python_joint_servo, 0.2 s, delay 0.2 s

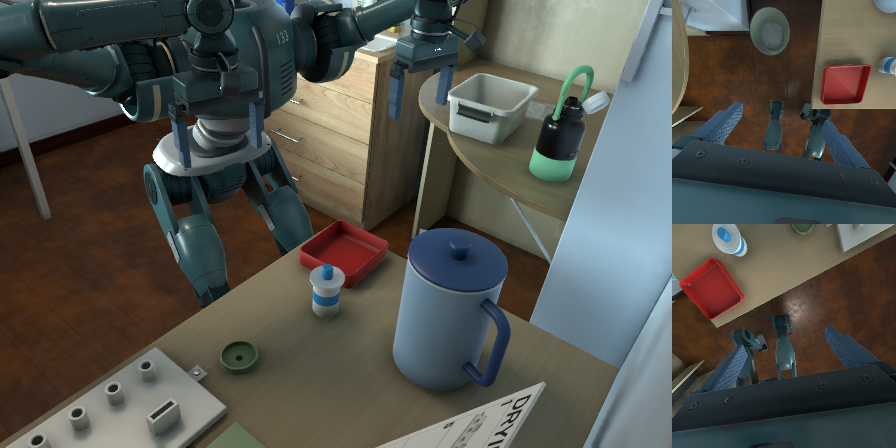R joints 131 51 -103 114 -59 98 -118, 363 -204 1005, 0 0 -100, 0 -100 0, 110. L joints 127 40 -102 100 120 -97 59, 418 166 1018, 0 0 -100, 0 -100 0, 110. Torso joints 253. Base. Camera 1037 -525 1387, -63 52 -58, 61 79 5
right.servo_j([2.288, 0.896, -1.793, 1.997, -1.027, 1.706, -2.054])
right.gripper.move(0.110)
left.servo_j([2.223, 0.692, -1.779, 1.746, 2.098, -1.701, 1.036])
left.gripper.move(0.110)
torso.move(0.253)
base.move(0.000, 0.000, 0.000)

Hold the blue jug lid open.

right.servo_j([2.290, 0.896, -1.793, 1.999, -1.026, 1.706, -2.052])
left.servo_j([2.224, 0.693, -1.779, 1.748, 2.098, -1.701, 1.037])
base.move(0.106, -0.037, 0.024)
